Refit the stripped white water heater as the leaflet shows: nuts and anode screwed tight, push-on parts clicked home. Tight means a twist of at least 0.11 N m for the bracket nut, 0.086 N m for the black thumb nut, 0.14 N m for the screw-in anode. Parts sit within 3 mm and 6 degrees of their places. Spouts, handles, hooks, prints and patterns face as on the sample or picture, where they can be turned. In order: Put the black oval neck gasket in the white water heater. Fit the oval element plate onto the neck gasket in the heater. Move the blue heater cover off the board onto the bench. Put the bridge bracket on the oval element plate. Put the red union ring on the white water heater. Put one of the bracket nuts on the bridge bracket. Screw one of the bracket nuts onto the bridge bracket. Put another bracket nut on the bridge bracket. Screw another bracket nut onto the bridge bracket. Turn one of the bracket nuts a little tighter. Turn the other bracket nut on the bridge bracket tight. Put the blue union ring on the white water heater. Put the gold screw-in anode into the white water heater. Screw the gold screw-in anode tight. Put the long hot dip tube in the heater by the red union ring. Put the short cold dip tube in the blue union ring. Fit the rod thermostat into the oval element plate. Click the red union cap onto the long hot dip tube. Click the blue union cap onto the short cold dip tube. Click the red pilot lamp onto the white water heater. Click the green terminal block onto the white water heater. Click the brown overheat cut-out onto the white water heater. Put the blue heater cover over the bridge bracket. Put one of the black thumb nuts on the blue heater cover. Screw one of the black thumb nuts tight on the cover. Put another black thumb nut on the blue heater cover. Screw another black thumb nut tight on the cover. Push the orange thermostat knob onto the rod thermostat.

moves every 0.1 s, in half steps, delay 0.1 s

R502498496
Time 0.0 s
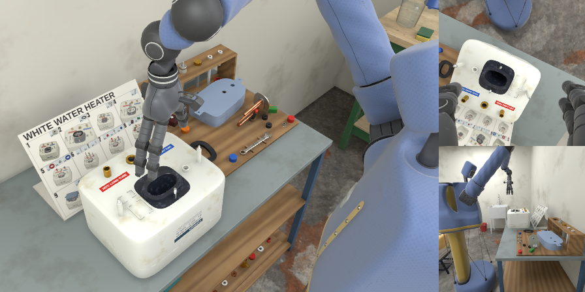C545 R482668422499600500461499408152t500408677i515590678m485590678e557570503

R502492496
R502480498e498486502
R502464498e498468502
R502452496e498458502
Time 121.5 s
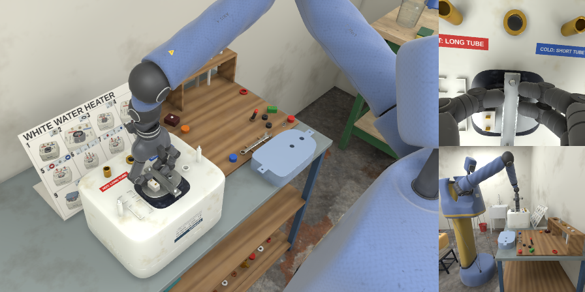C545 R471723446503600509568491572019t500478658i515518659m485520660e551593494

Rt500497500i500504500m500503500
Rt500497500
hold
R500496498
R500482498t500499500
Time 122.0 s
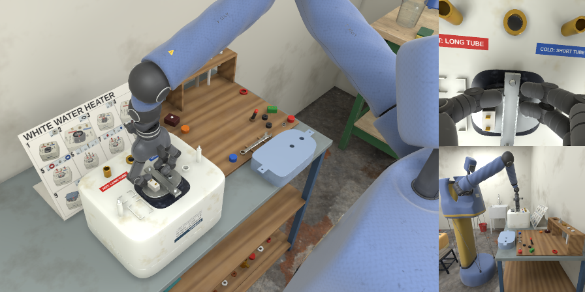C545 R471723447503600509568491572025t500475658i515522659m485522660e551593493

R502464504t500497500i500503500m500503499
R514454527500504502500t500493500i500509500m500509499
R528454556498508502500i500509501m500509500
R539456578498510500500t500496501
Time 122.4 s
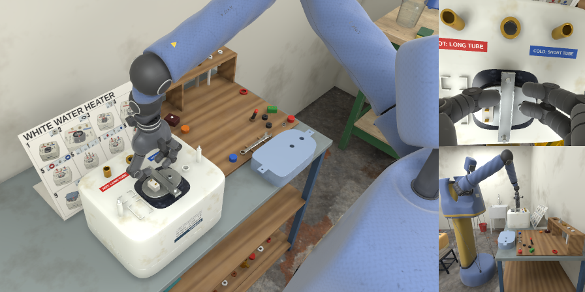C545 R472717449503600509569492572031t500471658i515525659m485525660e555590495

R542458588500510500500e576478531
R542464592500510500500e575454513
R542470592500510500500e573458511
R542476593500512500500e572482521
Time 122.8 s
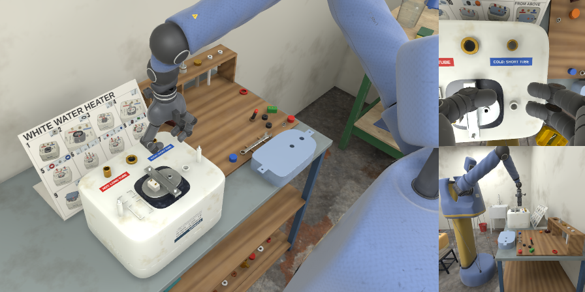C545 R481709468502600507574493566042t500467659i515531660m485532660e572583501

R544486595500512500500e572504531
R544490599500512500500e568510532
R544496599500512500500e564512530
R544502595500512500500e560516528
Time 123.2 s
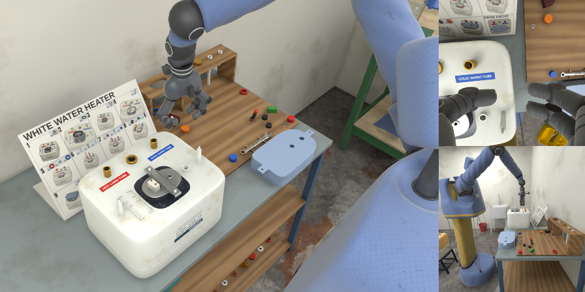C545 R491705490502600506580494560042t500467659i515531660m485532660e588581507

R544510593500510500500e556518526
R544516593500510500500
R544522593500510500500e550540533
R544530593502512502500e548550535
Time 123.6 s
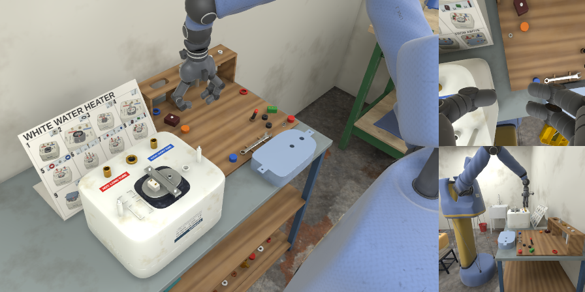C545 R502708514502600504585496552042t500467659i515531660m485532660e604587514

R542534593502514502500
R542536590500514502500
R540538588500512502500
R540542586502512500500
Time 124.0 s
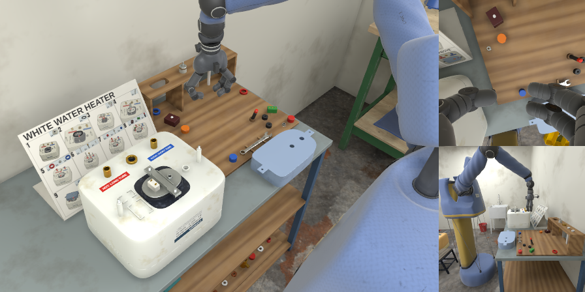C545 R511717535501600503590497544042t500467659i515531660m485532660e613596520

R540544586502510500500e519536517
R540544586500510502500e519536517
R542546586500512502500e517546519
R540546586500512502500e517556521
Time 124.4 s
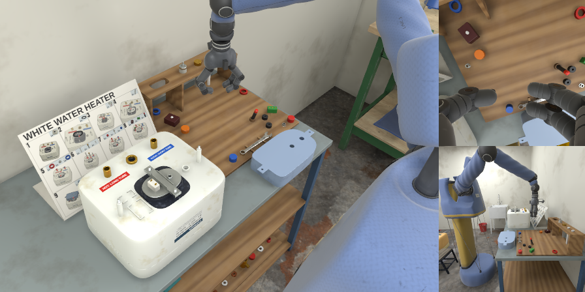C545 R518726552501600502593498537042t500467659i515531660m485532660e616602522

R540546586500512502500
R540546586502512502500e509560519
R540546586502510500500e509570519
R540546586502510500500
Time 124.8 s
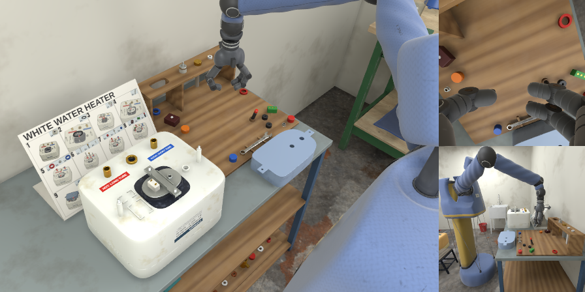C545 R527736571501600501596499529042t500467659i515531660m485532660e620612526

R540546586500512502500
R540546586500512502500
R540546586502512502500e487564511
R540546586502512502500e479572511
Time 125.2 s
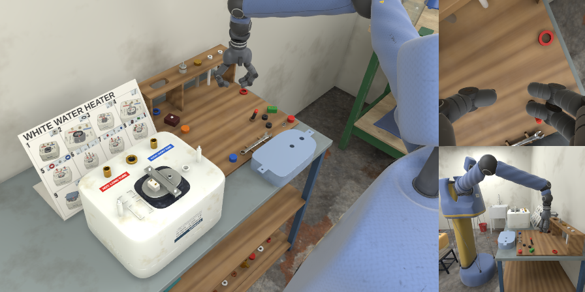C545 R537749593500600500598500520042t500467659i515531660m485532660e619627530

R542546586502510502500
R535542582502510502500
R533540572502510500500
R519534547502506500500
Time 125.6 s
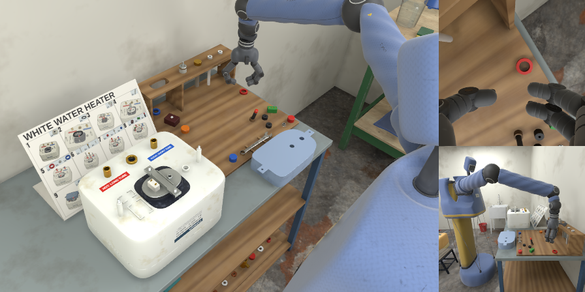C545 R546759612499600499599501512042t500467659i515531660m485532660e612639531

R510530523502504500500
R502516506
hold
R500496496
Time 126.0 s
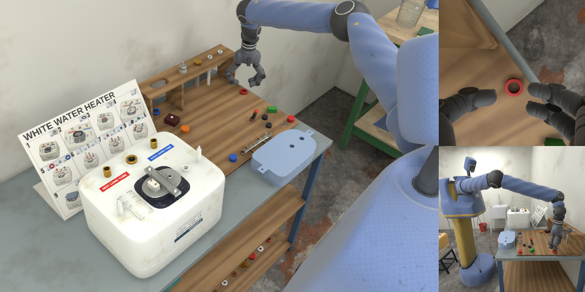C545 R548765618499600500600501509042t500467659i515531660m485532660e609643531

hold
R500500496
R500510494
R501524492e490542503
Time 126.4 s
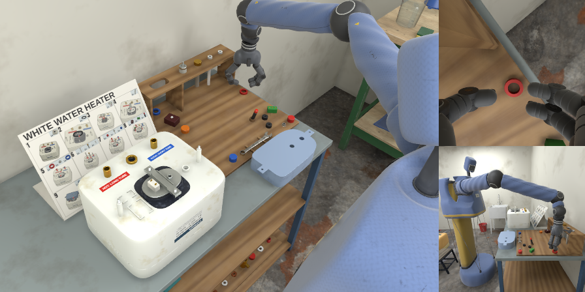C545 R548765617499600500600501509042t500467659i515531660m485532660e609643531

R503530492502500500500e494546500
R504530494e490538499
R500524496
R500524494
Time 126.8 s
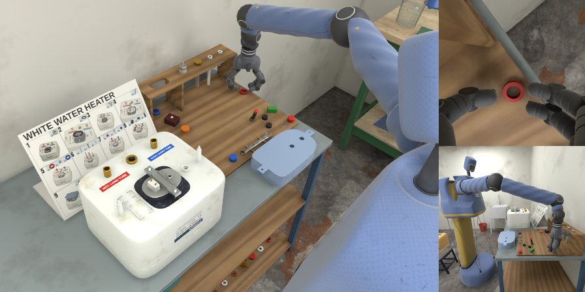C545 R548771617499600501600501509042t500467659i515531660m485532660e610648531

R498508496
R500500496
Rt500505500i500497500m500497500
Rt500507500i500495500m500495500
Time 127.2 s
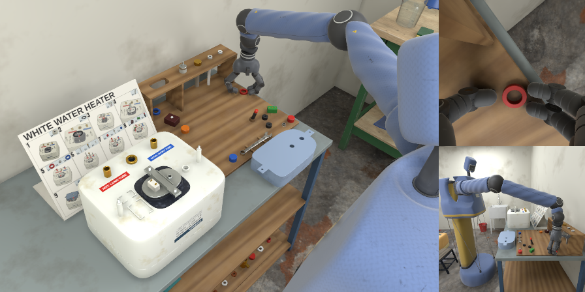C545 R548775617499600501600501509042t500467659i515531660m485532660e610650531

hold
Ri500495500m500495500
Rt500502500i500495500m500495500
Ri500495500m500495500
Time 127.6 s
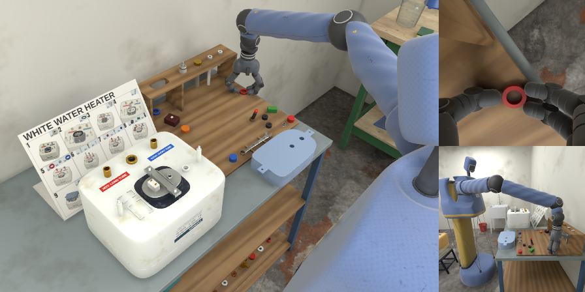C545 R548775617499600501600501509029t500474659i515525660m485526660e610651531

Rt500497500i500495500m500500501
Rt500499499i500500499m500500499
Rt500502498i500500499m500499499
hold
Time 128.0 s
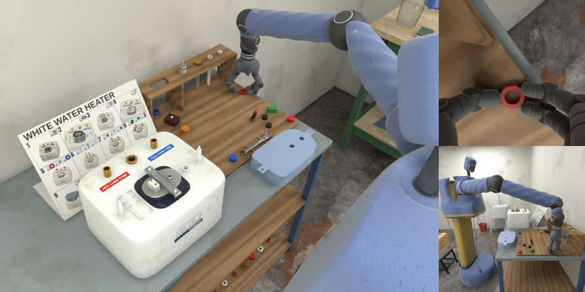C545 R548775617499600501600501509029t500472659i515522660m485524660e610651531

Rt500502500
Rt500502500i500499500m500498500
Ri500498500
hold
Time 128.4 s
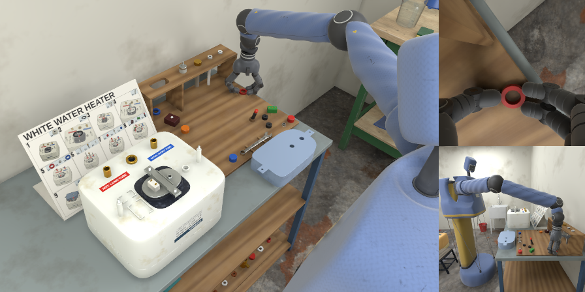C545 R548775617499600501600501509028t500474658i515523660m485524660e610651531

Rt500503499i500497499m500497499
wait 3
R502494494m500497499
hold
hold
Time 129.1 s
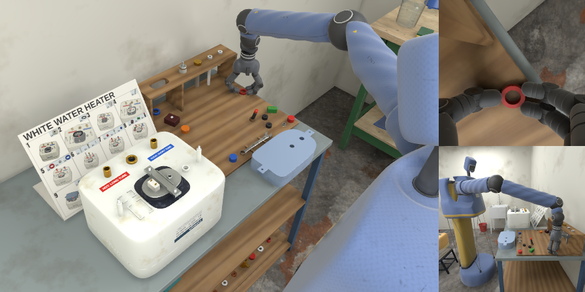C545 R548775616499600501600501509026t500474658i515522660m485523660e610650531

hold
R500492496
R500484496
R500470496
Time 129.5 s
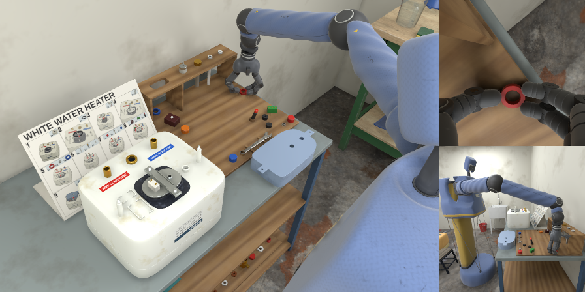C545 R548774616499600501600501509026t500474658i515522660m485523660e611649531

R495458488
R480454463m500497499
R462452438t500504499
R451452423
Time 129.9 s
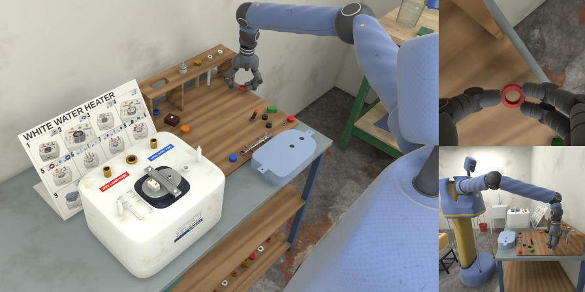C545 R544765610499600501600501509026t500474658i515522660m485523660e615643531

R447450417m500496499
R444452413i500496499
R444452413
R444454413498498500500t500504498
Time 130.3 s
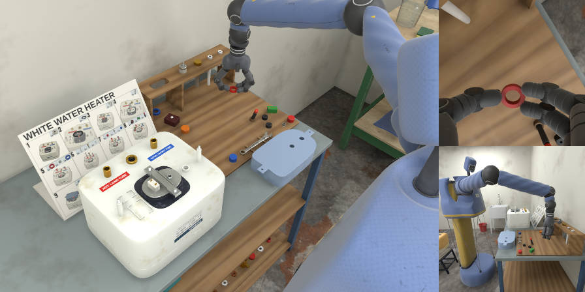C545 R533757594499600502600501509026t500474659i515522660m485523660e618637531

R446452415
R444452413
R444452413e472472494
R442450416e463450488
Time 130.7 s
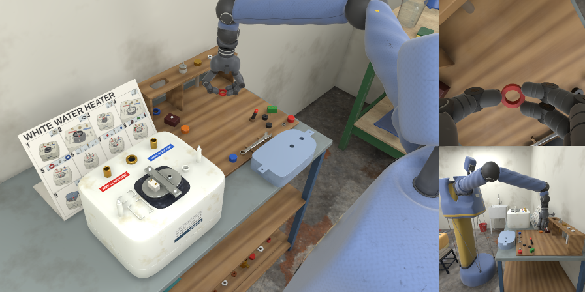C545 R520746574499600501600501510026t500474659i515522660m485523660e617630530

R444450415e463454488
R444452413e463470490
R446454413e463476490
R444452413e453456483
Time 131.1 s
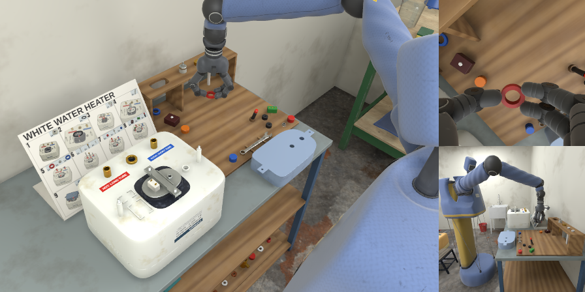C545 R509737558499600501600501510026t500474659i515522660m485523660e612622528

R444450415e451454481
R444452413e453466483
R444456413500500500500e453474483
R444458415e444456474
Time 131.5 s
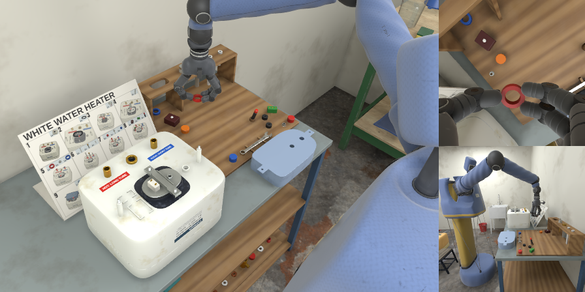C545 R497728540499600501600501510026t500474659i515522660m485523660e603612524

R444458413e442454472
R442460412e442472476
R442466410e442486478
R442472410
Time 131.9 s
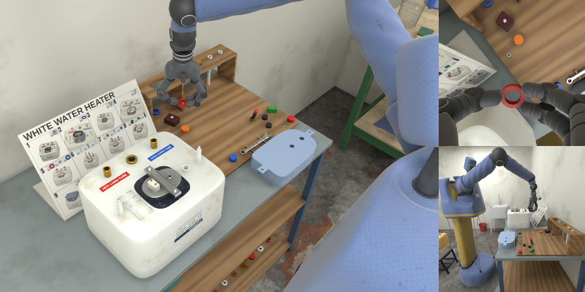C545 R485719521499600502600501510026t500474659i515522660m485523660e592603519

R440474408e438486474
R440480408e429468460
R440484406500498500500e429468456
R440490406e429488462
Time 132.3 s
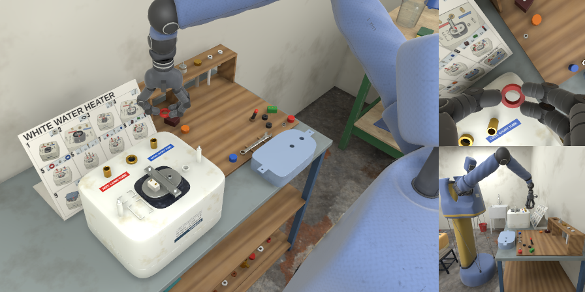C545 R472715502499600501600501510026t500474659i515522660m485523660e578598512

R440494408
R440498410
R440498408
R440498406
